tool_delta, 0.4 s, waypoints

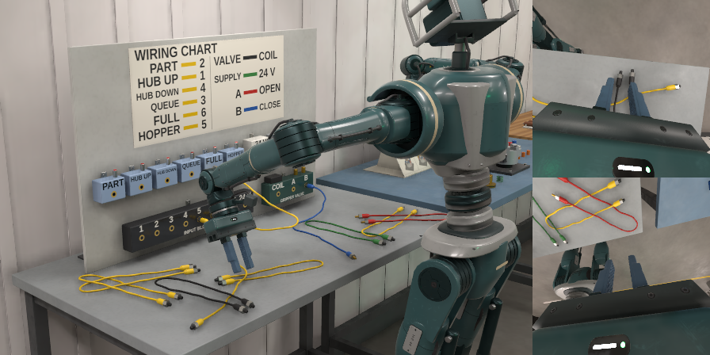R 485 447 2192, 19 96 -18, 68 0 74, 27. L -59 628 1557, 31 88 -36, -76 0 -65, 27. Base. Camera 723, 0 26 97, 100 1 0

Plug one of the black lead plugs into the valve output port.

R500500500 L469502576500500500500
